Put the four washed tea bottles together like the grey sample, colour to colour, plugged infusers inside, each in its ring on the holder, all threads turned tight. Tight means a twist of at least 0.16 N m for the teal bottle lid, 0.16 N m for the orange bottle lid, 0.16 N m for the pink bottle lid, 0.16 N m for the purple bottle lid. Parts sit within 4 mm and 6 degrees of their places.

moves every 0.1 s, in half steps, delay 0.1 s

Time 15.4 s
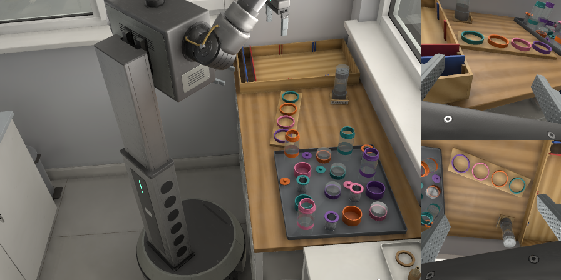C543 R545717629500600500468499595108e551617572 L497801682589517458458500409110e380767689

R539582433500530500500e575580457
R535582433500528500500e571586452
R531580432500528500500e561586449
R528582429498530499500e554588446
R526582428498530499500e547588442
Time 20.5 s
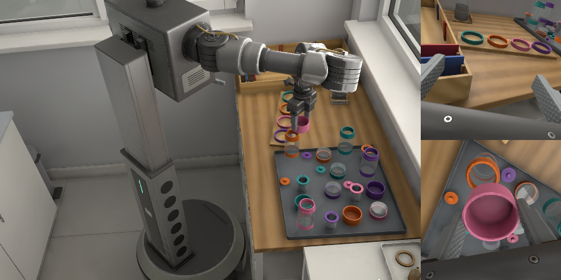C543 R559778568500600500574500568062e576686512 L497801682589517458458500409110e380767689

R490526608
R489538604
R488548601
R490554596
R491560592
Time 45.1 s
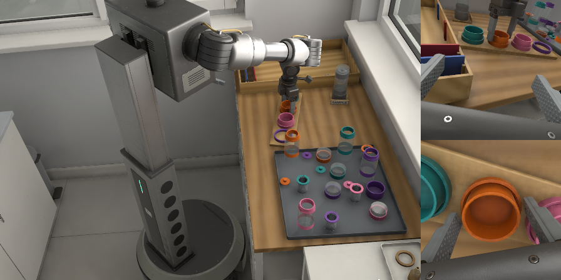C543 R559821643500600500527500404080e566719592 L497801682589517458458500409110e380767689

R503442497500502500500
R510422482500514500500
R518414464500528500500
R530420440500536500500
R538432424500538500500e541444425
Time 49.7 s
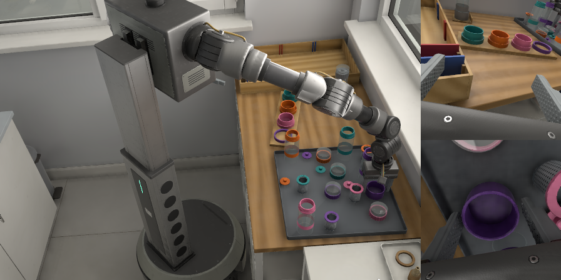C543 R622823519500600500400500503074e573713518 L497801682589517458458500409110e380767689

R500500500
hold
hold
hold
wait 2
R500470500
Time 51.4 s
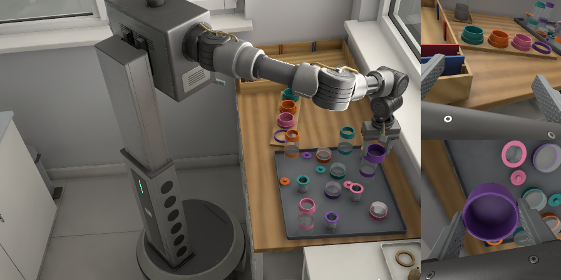C543 R615779526501600500400501503063e567688496 L497801682589517458457500409110e380767689

R429466582e502488501
R426478585e509490511
R424488584e516496522
R423496586e523500533
R423502586e530498544
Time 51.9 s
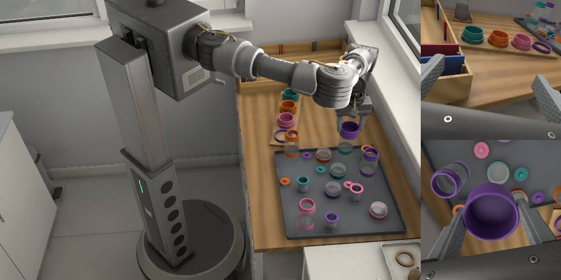C543 R597771546501600500400501503063e567686497 L497801682589517458457500409110e380766689

R423508586e534492557 Le500502500
R423514586e536484571 Le500504500
R424520584e537490580
R425526581e538504588
R426534579e533516597
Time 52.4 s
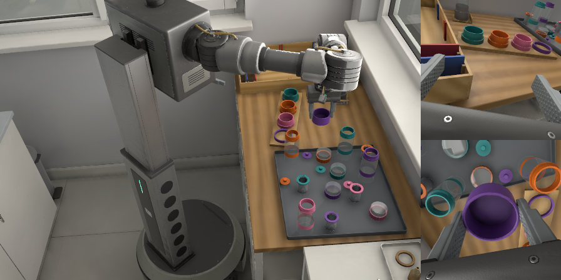C543 R576773569501600500400501503063e576683513 L497801682589517458458500409110e380766688

R428540577
R433546575
R436554572500500500500
R441568565
R450580557
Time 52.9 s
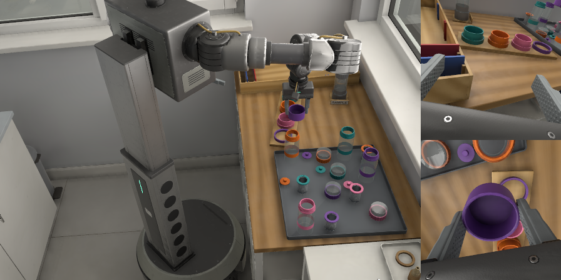C543 R558785589500600500400500503063e583691541 L497801682589517458458500409110e380767689

R463590541
R477596524
R489586509
R497566501
R503536499
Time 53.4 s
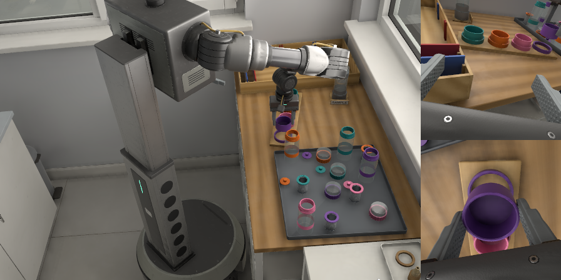C543 R549809599500600499400500503063e579710556 L497801682589517458458500409110e380767688

hold
R500500500
hold
hold
R501508498
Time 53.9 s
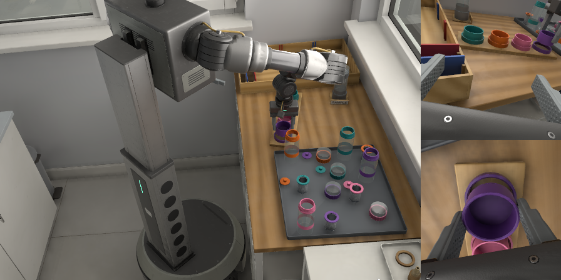C543 R549813599500600500400500503063e579713556 L497801682589517458458500409110e380767689

R500518500
R500524500
R500524500
R500524500
R498520499
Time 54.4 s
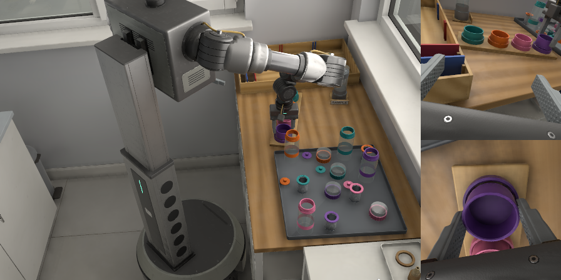C543 R549818599500600500400500503063e578716556 L497801682589517458458500409110e380767689

R500512500
hold
hold
hold
R500502500500500500516
hold
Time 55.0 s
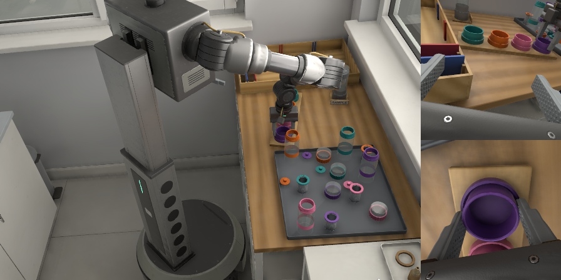C543 R549821599500600500400500503063e577718556 L497801682589517458458500409110e380767689

hold
hold
hold
hold
R498494499
R498474499
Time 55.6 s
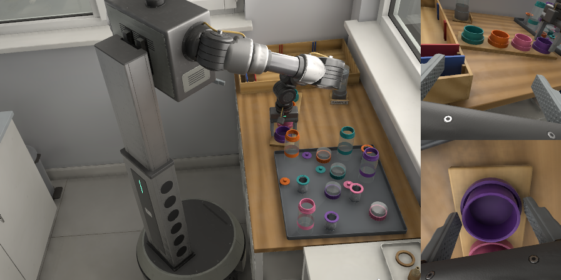C543 R549821599500600500400500503079e577718556 L497801682589517458458500409110e380767689

R501452496
R504430487e518450485
R504416474500500500496e519440475
R506412458e517438455
R508418444e512442439
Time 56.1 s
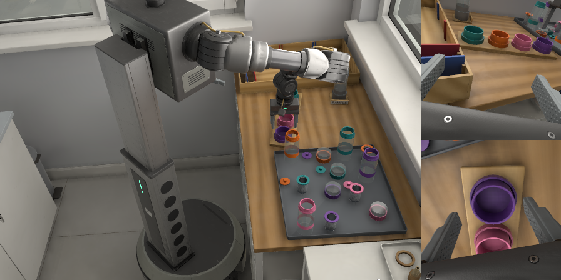C543 R549807596500600500400500503075e580708552 L497801682589517458457500409110e380767689

R512428430e507444422
R513438422
R512452420
R510468425
R509490442
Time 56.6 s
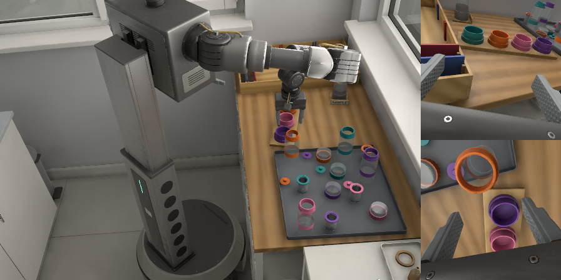C543 R552788578501600501400501503075e581695531 L497801682589517458457500409110e380767689

R506506462
R504508482
hold
R500500500
hold
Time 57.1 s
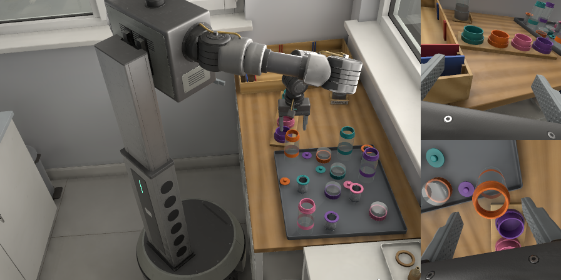C543 R554788569500600500400500503075e578694519 L497801682589517458458500409110e380767689

R500502500
R500516500
R499532502
R499544502
R500548500
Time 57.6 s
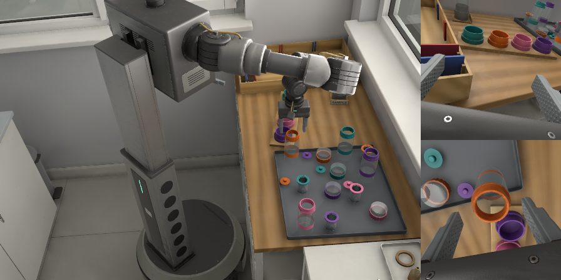C543 R553791569500600500400500503075e578696520 L497801682589517458458500409110e380767689

R501544498
R500536500
R500520500
R500506500
hold
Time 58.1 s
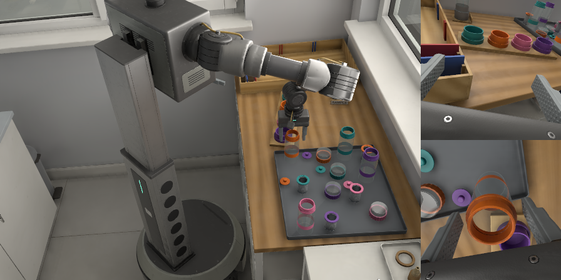C543 R554802569500600500400500503075e577702521 L497801682589517458458500409110e380767689

R498498499500500500470
hold
R500500500
hold
hold
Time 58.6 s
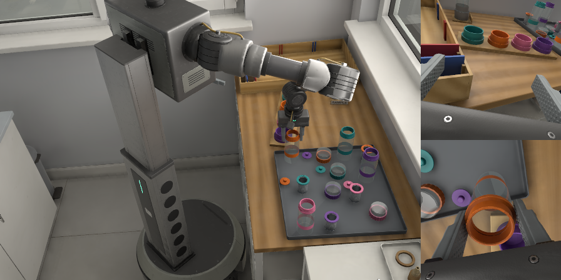C543 R553801569500600500400500503055e577702521 L497801682589517458458500409110e380767689

hold
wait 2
R500476500
R501448504
R501430523e512458521
R502424545e520454542
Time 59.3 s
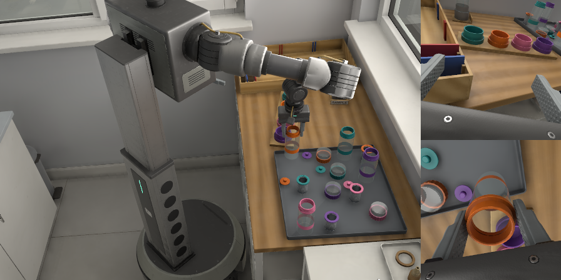C543 R554794570500600500400500503055e578699521 L497801682589517458458500409110e380767689

R505432567e521458570
R507448587e524450594
R509464595e518456605
R510474598
R509484600
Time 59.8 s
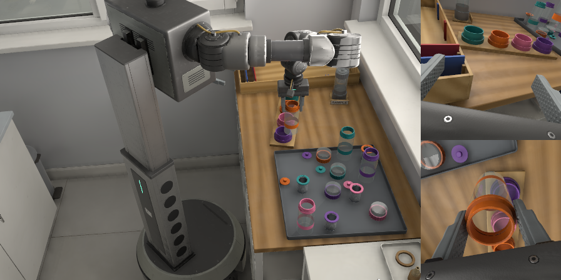C543 R555780591500600500400500503055e583687541 L497801683589517458458500409110e380767688

R509490602
R506496603
R509502602
R509508602
R509512602e479504590
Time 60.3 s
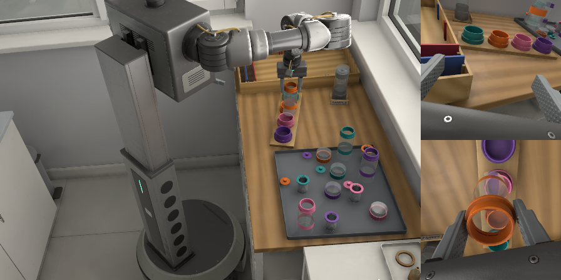C543 R558779618500600500400500503055e582686566 L497801682589517458458500409110e380767688

R508518597e475506589
R508522591
R505528569
R504528546
R503520522
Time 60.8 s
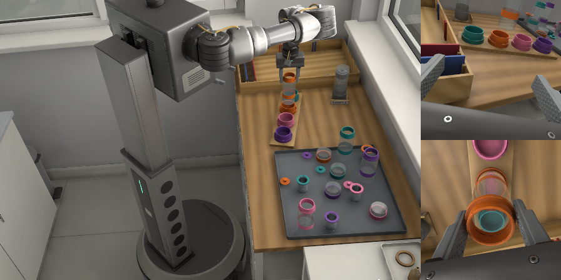C543 R559785641500600500400500503055e575689588 L497801683589517458458500409110e380767689

hold
hold
hold
R500512500
R500528500
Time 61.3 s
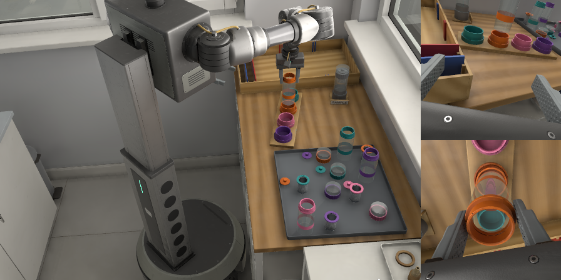C543 R560787643500600500400500503055e574691590 L497801682589517458458500409110e380767689

R501540498
R501544498
R498540499
R498530499
R500516500
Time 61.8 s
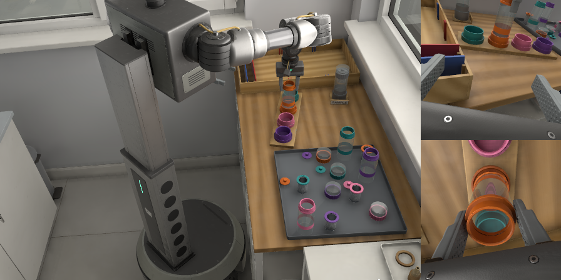C543 R559797643500600500400500503055e572698591 L497801682589517458458500409110e380767689

hold
hold
hold
R502500501
hold
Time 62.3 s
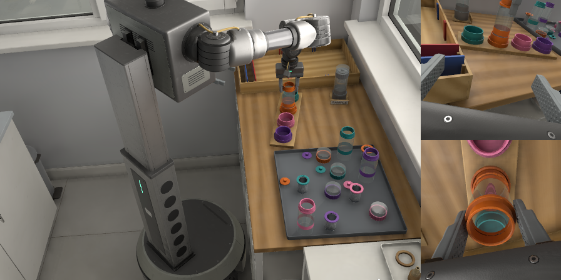C543 R559798643500600500400500503055e572699592 L497801682589517458458500409110e380767689

hold
hold
R500502500500500500516
hold
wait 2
R500496500
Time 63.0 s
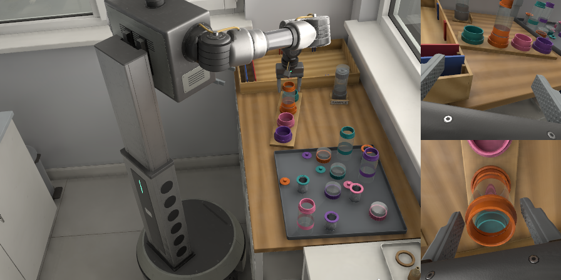C543 R560798643500600500400500503071e572699592 L497801682589517458458500409110e380767689

R499476497
R499452497
R502434494
R508424490
R521434467
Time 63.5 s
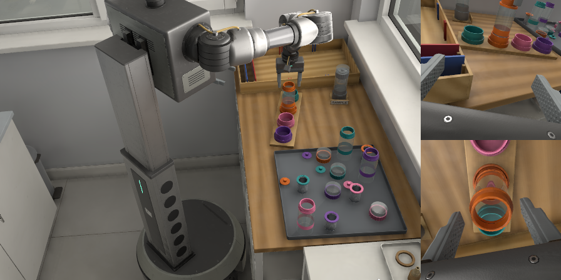C543 R560789643500600500400500503071e574694590 L497801682589517458458500409110e380767689

R536448440e528458435
R551466416e531468413
R556480407499500502503e529476404
R557490403
R557496403
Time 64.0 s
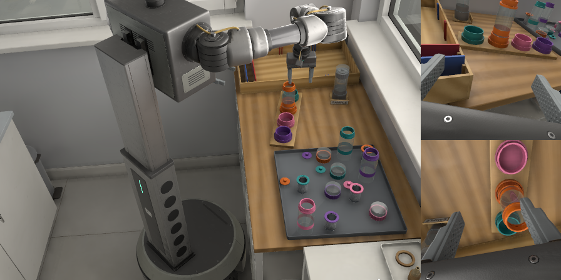C543 R570777626500600500400500503074e580684571 L497801682589517458457500409110e380767689

R558500406
R558504407
R558510406
R558512406e496498417
R557516405
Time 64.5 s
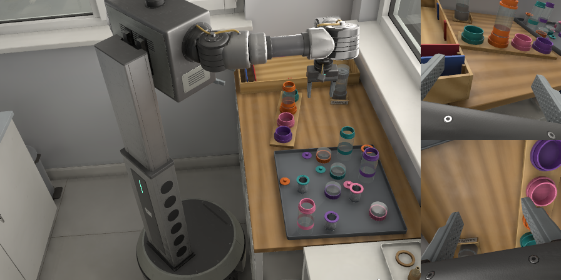C543 R586777600500600500400500503074e583684545 L497801682589517458458500409110e380767689

R555518409
R555522409
R554526413
R543532426
R531534449
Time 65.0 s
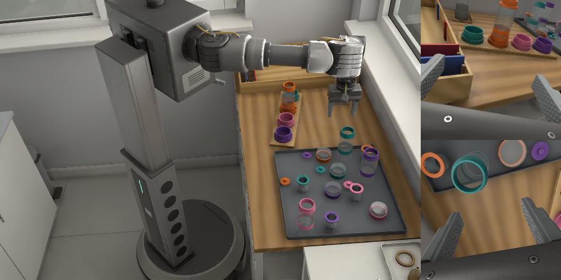C543 R601783575499600500400499503074e580686526 L497801682589517458458500409110e380767689

R517524474
R505508491
hold
hold
hold
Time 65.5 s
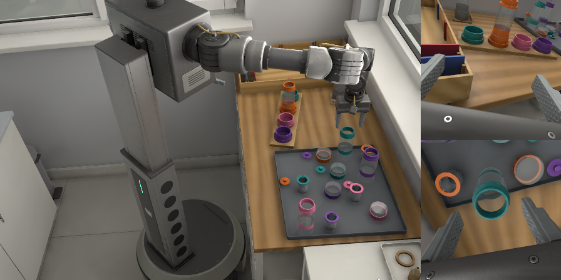C543 R605788568500600500400500503074e579688522 L497801682589517458458500409110e380767689

hold
R501516503
R501534503e505510516
R500544500
R500546500
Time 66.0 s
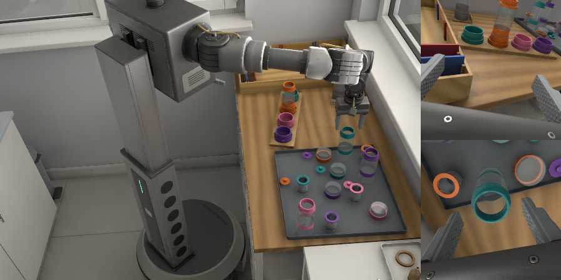C543 R605791568500600500400500503074e580689524 L497801682589517458458500409110e380767689

R500544500
R500536500
R500520500
hold
hold
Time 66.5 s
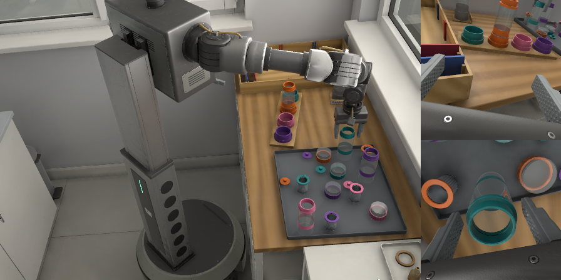C543 R606802568500600500400500503074e580695527 L497801682589517458458500409110e380767689

R500498500501500498471
hold
hold
hold
hold
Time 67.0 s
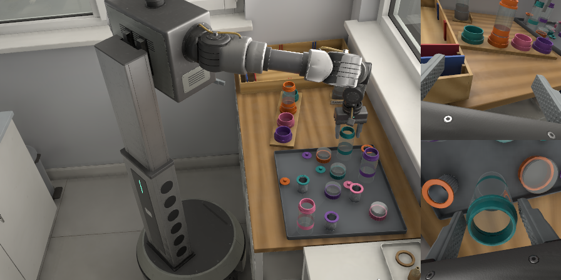C543 R606801568500600500400500503059e580694527 L497801682589517458458500409110e380767689

hold
hold
hold
R498472499
R498444499
R500420500
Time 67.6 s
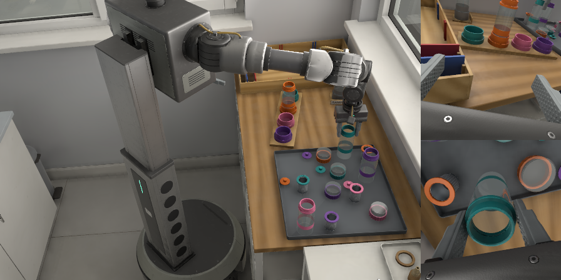C543 R606798568501600500400501503055e580693526 L497801682589517458458500409110e380767689

R499410504
R499416515e501458498 Le501500498
R502432532
R507446563
R505458588
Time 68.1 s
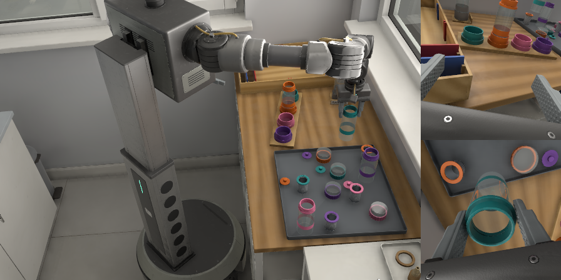C543 R606777573501600500400501503055e580683523 L497801682589517458458500409110e380767688

R502466602
R497474604
R491480604
R485484604e502480597
R478486604e495476604
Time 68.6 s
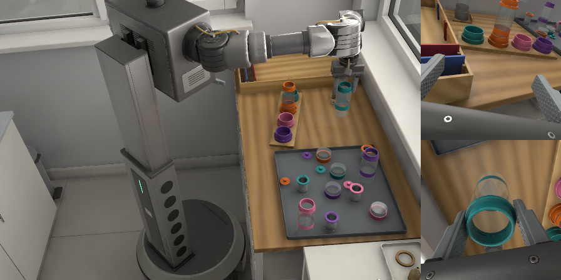C543 R605769600500600500400500503055e583680545 L497801682589517458458500409110e380767688

R474488605e491486598
R466494603e487494590
R459498598
R454498594
R448500593
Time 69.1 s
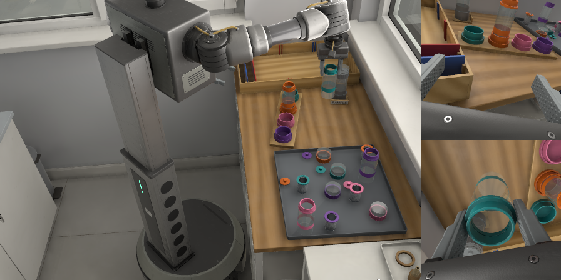C543 R596768628500600500400500503055e580676571 L497801683589517458458500409110e380767688

R441504590
R436508586
R433512583e464510577
R430516578e464512572
R428522571e464518566
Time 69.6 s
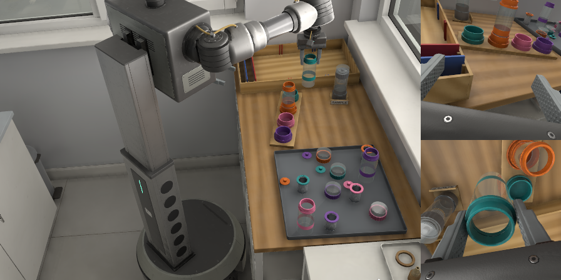C543 R579770652500600500400500503055e572679593 L497801682589517458458500409110e380767688

R429530563e463524561
R445542547
R465550530
R484556511
R497552501
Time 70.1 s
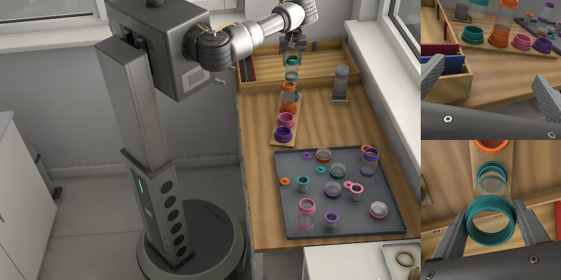C543 R565781665500600500400500503055e562687608 L497801683589517458458500409110e380767688

R501532498
R500510500
hold
hold
hold
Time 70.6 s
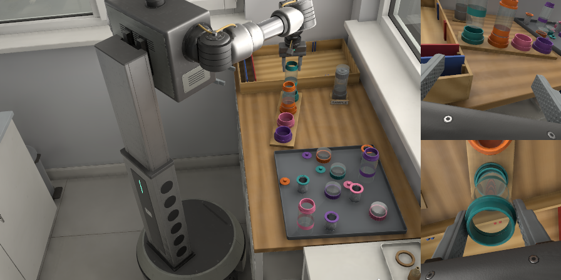C543 R565787665500600500400500503055e561692609 L497801682589517458458500409110e380767688

hold
R503498499
hold
hold
hold
R498512499
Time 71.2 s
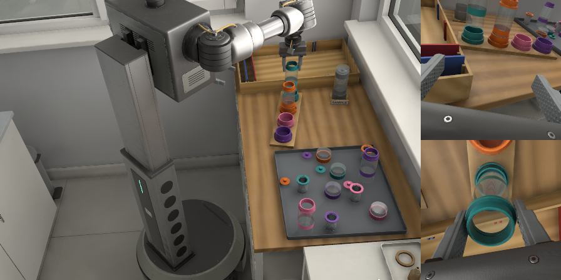C543 R565786665500600500400500503055e561692609 L497801682589517458458500409110e380767688

R499528497
R501542498
R500546500
R500540500
R498530499
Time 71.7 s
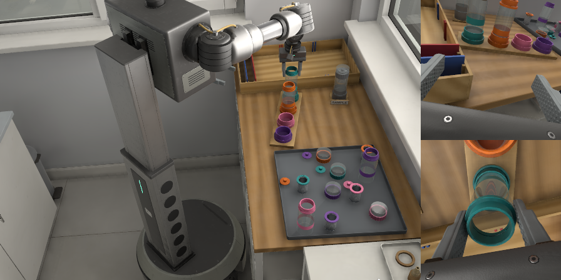C543 R565794665500600500400500503055e560697610 L497801682589517458458500409110e380767688

R500516500
hold
hold
hold
R502500501500500500500
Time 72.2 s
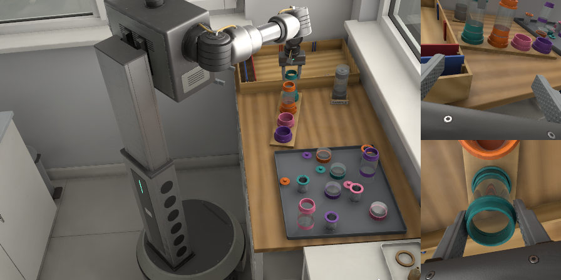C543 R565798665501600500400501503055e559700611 L497801682589517458458500409110e380767688

hold
hold
hold
R500502500500500500516
hold
hold
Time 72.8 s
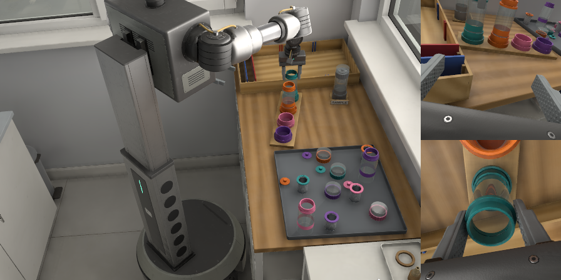C543 R565798665501600500400501503058e559700611 L497801682589517458458500409110e380767688

hold
R500496500
R498476499499500502500
R499450497
R502434494
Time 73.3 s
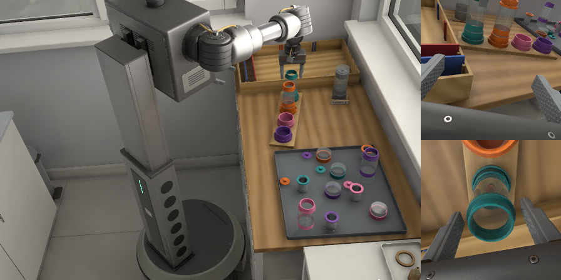C543 R565795665500600500400500503071e559699611 L497801682589517458458500409110e380767688

R506430487
R516440459
R528454429
R540468410e556470413
R544478399e555472404
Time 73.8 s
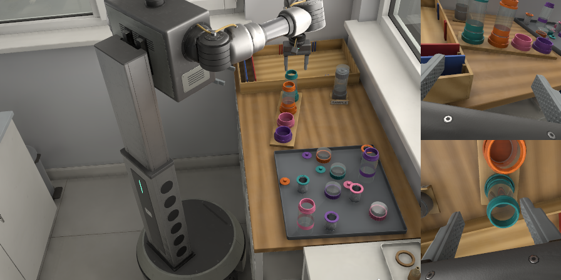C543 R569780654500600500400500503071e568688600 L497801683589517458457500409110e380767688

R543486396 Le500496500
R543490394500498500503
R544494399
R543498396
R545498395
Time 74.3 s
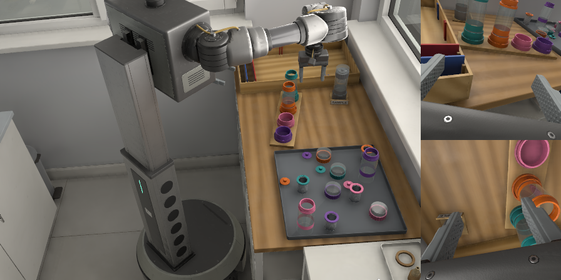C543 R581776626500600500400500502074e580683573 L497801682589517458457500409110e380767688

R545502397
R545504397499498502500
R543504396e501494408
R543504394
R543506396
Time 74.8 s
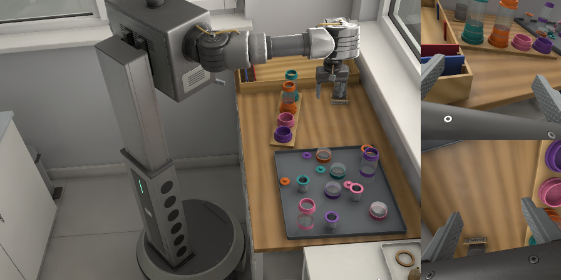C543 R594777598500600500400500501074e583683546 L497801682589517458457500409110e380767688

R545508397
R544508399
R545510397498498499500
R543512396e484500434
R543514396e484500440
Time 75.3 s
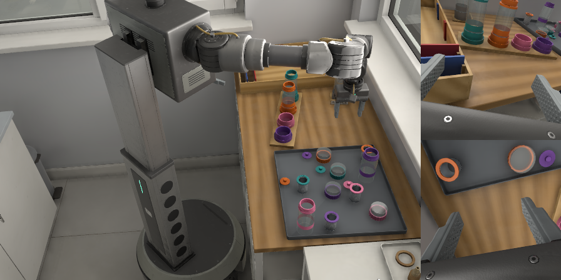C543 R606780570499600500400499500074e580684524 L497801682589517458458500409110e380767688

R544514399e483504448
R543518401e485508457
R542522404
R533526420501498498500
R523526442
